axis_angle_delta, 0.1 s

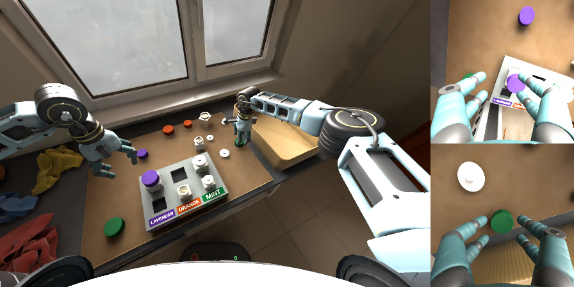R 590 -123 61, 0 0 -100, 100 9 0, 48, tips 19 -32 131, 19 32 131, -19 32 131, -19 -32 131. L 364 297 192, 0 0 -100, 68 -73 1, 51, tips 19 34 131, 19 -34 131, -19 -34 131, -19 34 131. Base. Head 0 51. Camera 130 1 585, 63 0 -78, 0 -100 0

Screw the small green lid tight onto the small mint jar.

right position: 0.0 0.0 -0.3; gripper: 4.5; thumb: 0.0 0.2 0.0; index: 0.0 -0.2 0.0; middle: 0.0 -0.2 0.0; ring: 0.0 0.2 0.0
left position: 0.0 0.0 0.0; gripper: 5.2; thumb: 0.0 0.0 0.0; index: 0.0 0.0 0.0; middle: 0.0 0.0 0.0; ring: 0.0 0.0 0.0
base: 0.0 0.0 0.0
